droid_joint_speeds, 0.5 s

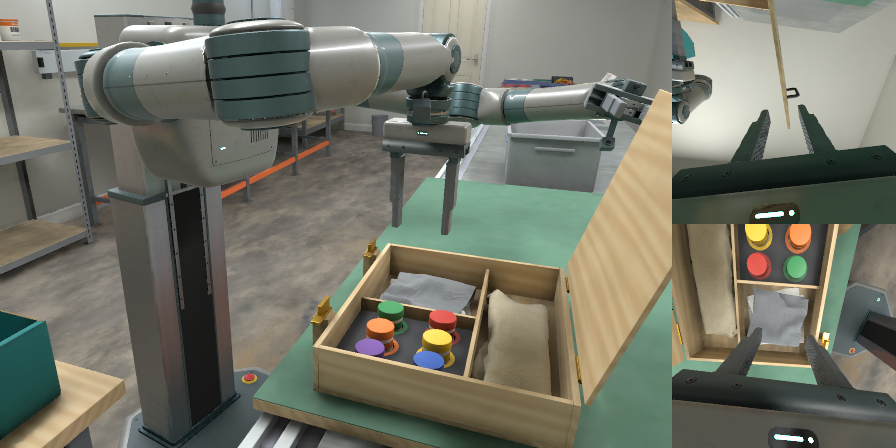R joints 96 22 -89 109 -85 91 -9, 533 -31 161, 1 0 -100, -99 -12 -1, 72. L joints 75 37 -60 55 -26 66 -65, 809 176 334, 19 -98 0, 95 18 -26, 47. Torso joints 666. Base. Camera 820 -776 447, -49 80 -35, 85 52 1

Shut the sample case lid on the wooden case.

[0.03, 0.45, 0.07, 0.38, 0.08, 0.07, -0.13, 0.56, 0.00, -0.05, -0.01, 0.00, -0.02, -0.05, 0.01, 0.70, 0.000, 0.000, 0.000, 0.000]
